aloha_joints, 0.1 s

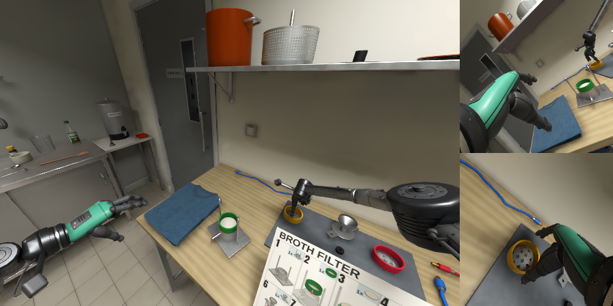R joints 78 41 -115 57 55 -45 88, 606 -406 90, 1 0 -100, 74 -67 0, 96, tips 15 -11 123, 24 103 125, 6 105 125, -10 40 66, -21 39 59. L joints -6 21 22 114 88 -64 -57, 449 249 285, 48 -47 -74, -52 53 -67, 96, tips 15 12 123, 24 -105 124, 6 -106 125, -10 -40 66, -21 -39 60. Torso joints 445. Base. Camera 92 -11 684, 88 -11 -46, -12 -99 0
[-0.107, 0.370, 0.381, 1.990, 1.536, -1.126, -0.994, 1.00, 0.015, 0.012, 0.123, 0.024, -0.105, 0.124, 0.006, -0.106, 0.125, -0.010, -0.040, 0.066, -0.021, -0.039, 0.060, 1.361, 0.714, -2.014, 1.000, 0.960, -0.785, 1.529, 1.00, 0.015, -0.011, 0.123, 0.024, 0.103, 0.125, 0.006, 0.105, 0.125, -0.010, 0.040, 0.066, -0.021, 0.039, 0.059, 0.445, 0.000, 0.000, 0.000]

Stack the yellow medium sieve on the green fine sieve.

[-0.108, 0.370, 0.380, 1.990, 1.536, -1.125, -0.995, 1.00, 0.015, 0.012, 0.123, 0.023, -0.106, 0.124, 0.006, -0.106, 0.125, -0.010, -0.040, 0.066, -0.021, -0.039, 0.060, 1.358, 0.707, -2.019, 0.993, 0.956, -0.779, 1.538, 1.00, 0.015, -0.011, 0.124, 0.024, 0.104, 0.125, 0.007, 0.105, 0.125, -0.010, 0.040, 0.066, -0.021, 0.039, 0.059, 0.445, 0.000, 0.000, 0.000]
